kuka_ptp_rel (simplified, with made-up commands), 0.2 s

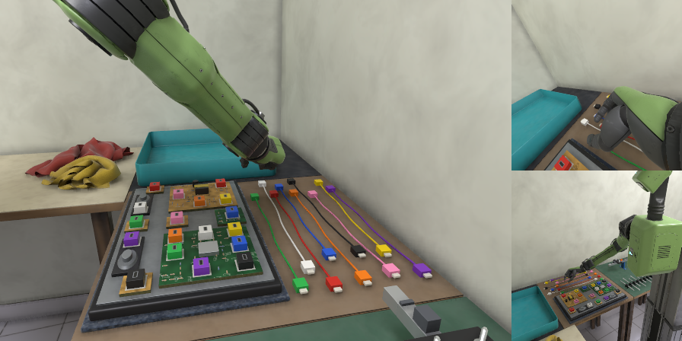R joints -25 52 66 15 118, 385 -538 115, 62 45 -64, 60 -80 1, 15, tips 15 26 124, 15 68 125, 6 43 74, -10 40 66. Torso joints 853. Base. Camera -391 -641 359, 94 12 -32, 12 -99 -1

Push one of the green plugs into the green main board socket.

PTP_REL {A1 3.97, A2 -4.42, A3 -6.30, A4 -1.89, A5 0.29}
GRIP(15.3)
